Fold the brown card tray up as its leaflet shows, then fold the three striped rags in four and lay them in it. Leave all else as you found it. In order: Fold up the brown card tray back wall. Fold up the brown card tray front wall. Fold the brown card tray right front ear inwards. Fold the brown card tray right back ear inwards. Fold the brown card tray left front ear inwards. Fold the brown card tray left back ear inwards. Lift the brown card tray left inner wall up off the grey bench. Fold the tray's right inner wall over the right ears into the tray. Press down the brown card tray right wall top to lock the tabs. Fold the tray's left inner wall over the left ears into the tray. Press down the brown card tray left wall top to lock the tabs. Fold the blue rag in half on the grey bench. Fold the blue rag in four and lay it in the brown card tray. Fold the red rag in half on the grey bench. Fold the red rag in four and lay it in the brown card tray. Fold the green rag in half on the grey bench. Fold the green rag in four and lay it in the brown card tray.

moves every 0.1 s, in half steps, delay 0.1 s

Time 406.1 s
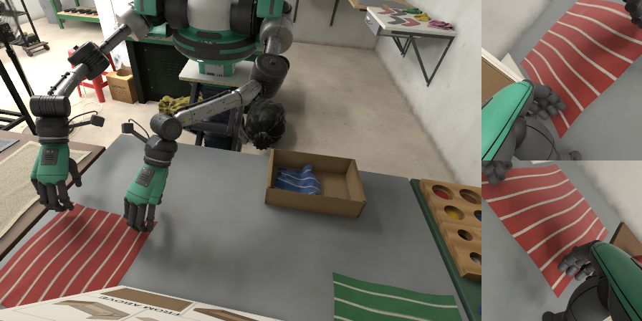C540 R403634368499600507509507401060t515509624i521584626m504585625r488585622l473584611e382586472 L453636357503600507542493590060t515491624i521416625m504416625r488415621l473413609e525576433

R500514500 L500514500
R500510500 L500508500
hold
hold
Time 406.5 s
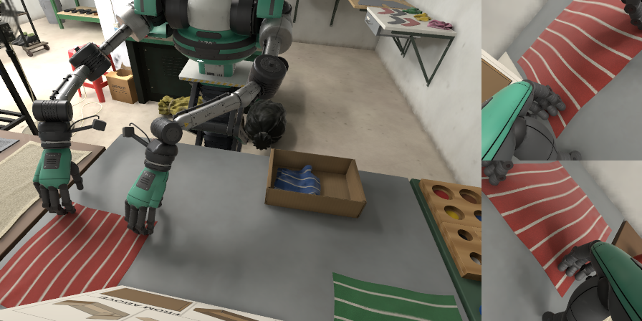C540 R403637368499600507509507401060t515509624i521584626m504585625r488585622l473584611e383587472 L453638357503600506542493590060t515491624i521416625m504416625r488415621l473413609e524577433

R500502500
R500504500
R500506500
R500508502e496496500
Rm499500500 Lm500500501
hold
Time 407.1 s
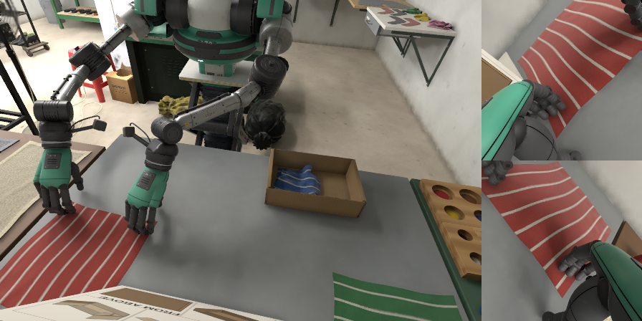C540 R403637368499600506509506401060t515509624i521584626m504585625r488585622l473584611e382587472 L453638357503600506542493590060t515491624i521415625m504415625r488415621l473413609e524577433

hold
R503506516i501500500 L503502514
R506506530m500500501 L506502528e536502496
R505506538 L508502537
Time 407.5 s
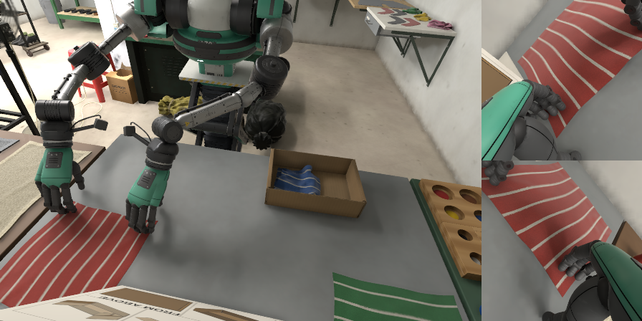C540 R403637371499600506509506401061t515509624i521585625m503585625r488585622l473584611e380587474 L453637360503600506542494590060t515491624i521415625m504415626r488415621l473413609e528577433

R507506541 L507502539
R507506541m501499500 L507502539
R507506541 L508502537
R505506538m501498500 L507502539
